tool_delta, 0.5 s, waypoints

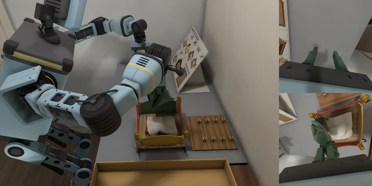R 46 532 764, 0 95 30, -2 30 -95, 8. L -31 605 1218, 0 100 -1, -100 0 2, 50. Base. Camera 1527, -4 58 81, 100 7 0

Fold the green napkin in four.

R501520504504500500497 L500500500500500500500
